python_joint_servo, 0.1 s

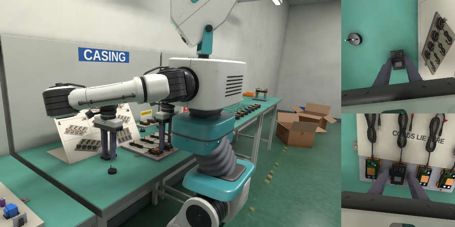R joints 96 14 -108 129 -96 73 115, 250 -28 836, 0 0 -100, 1 -100 0, 56. L joints 75 51 -88 117 -103 85 -21, 389 205 818, 0 0 -100, 100 5 0, 38. Torso joints 333. Base. Camera -337 782 1227, 56 -80 -23, -81 -58 5
right.servo_j([1.676, 0.239, -1.890, 2.251, -1.676, 1.276, 2.004])
right.gripper.move(0.056)
left.servo_j([1.311, 0.898, -1.540, 2.049, -1.792, 1.491, -0.368])
left.gripper.move(0.038)
torso.move(0.333)
base.move(0.000, 0.000, 0.000)

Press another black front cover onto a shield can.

right.servo_j([1.686, 0.242, -1.877, 2.256, -1.660, 1.283, 2.003])
left.servo_j([1.320, 0.900, -1.534, 2.055, -1.782, 1.501, -0.371])
left.gripper.move(0.028)
